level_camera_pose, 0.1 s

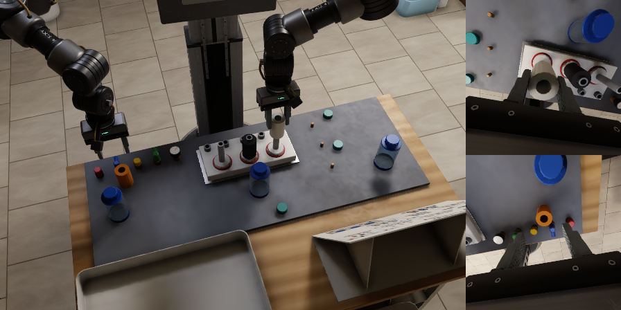R -352 1011 763, 0 100 0, -96 0 -27, 62. L 102 1020 864, 4 99 -13, -96 0 -27, 42. Base. Camera 1200, -2 81 59, 100 3 0
R412753441500600500404500473062 L526755466504599487404500473042 B500500500

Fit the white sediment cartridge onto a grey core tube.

L526759466504599487404500473032
